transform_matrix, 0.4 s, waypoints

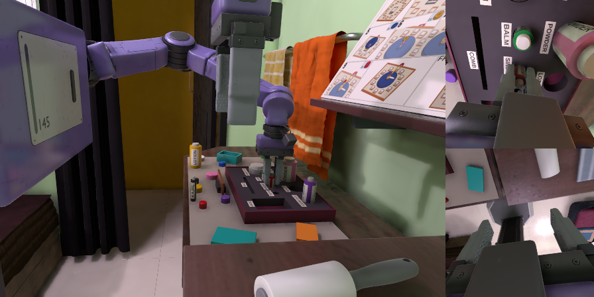R 390 -167 297, 0 0 -100, 0 -100 0, 94. L 577 215 61, 0 0 -100, 99 -11 0, 19. Base. Camera 331 -499 333, 14 96 -25, 99 -14 4
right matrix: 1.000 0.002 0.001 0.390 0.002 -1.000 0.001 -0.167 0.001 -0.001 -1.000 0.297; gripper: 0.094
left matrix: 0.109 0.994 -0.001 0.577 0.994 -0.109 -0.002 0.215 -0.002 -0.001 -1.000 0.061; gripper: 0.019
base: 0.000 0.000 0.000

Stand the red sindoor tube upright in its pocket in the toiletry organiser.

left matrix: 0.109 0.994 -0.001 0.577 0.994 -0.109 -0.002 0.215 -0.003 -0.001 -1.000 0.057; gripper: 0.013
